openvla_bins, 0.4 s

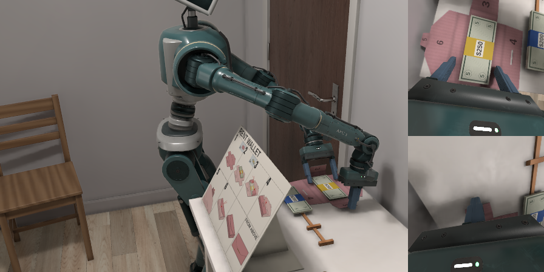R 473 220 1430, -11 96 27, -97 -4 -25, 0. L 428 153 1612, 17 96 -24, -98 13 -16, 88. Base. Camera 828, -6 -91 -40

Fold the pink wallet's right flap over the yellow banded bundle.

128 133 129 128 128 128 0 128 128 128 128 128 128 204 128 128 128
